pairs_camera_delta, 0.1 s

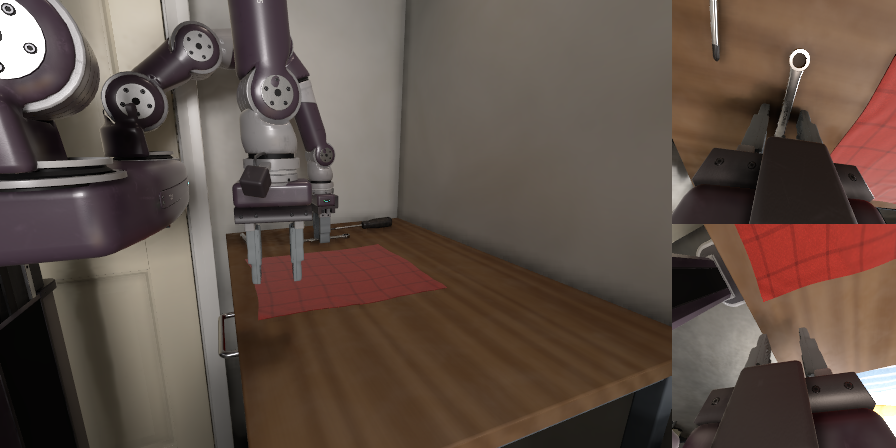R -81 64 437, 0 97 24, 98 -5 18, 42. L -40 34 899, 1 97 24, 36 22 -91, 41. Base. Camera 1141, -1 -97 -24

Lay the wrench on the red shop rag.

R: position x=-3 y=+14 z=-1 rotation rx=-0.1 ry=-7.3 rz=-1.8 | L: position x=+0 y=+7 z=+1 rotation rx=+0.0 ry=-0.4 rz=-0.2 grip=+1 | base forward=+0 left=+0 turn_left=+0.0
